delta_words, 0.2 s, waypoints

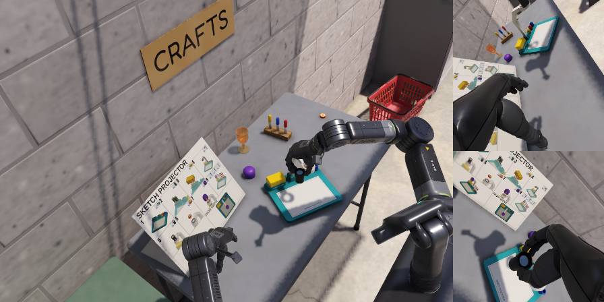R 145 1014 897, 0 100 -1, -87 0 49, 28, tips 15 22 124, 24 66 125, 6 65 125, -10 43 56, -22 42 51. L -113 1105 646, 0 100 0, -40 0 -92, 96, tips 15 12 123, 21 -106 124, 4 -106 125, -13 -107 122, -28 -104 102. Base. Camera 1277, -7 70 71, 99 10 0

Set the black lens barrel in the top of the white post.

R right 23 up 40 away 40 ccw 1 close 15t501515497i499495498m500491497r500501500l500500500 L right 0 tipaway 0 B500500500
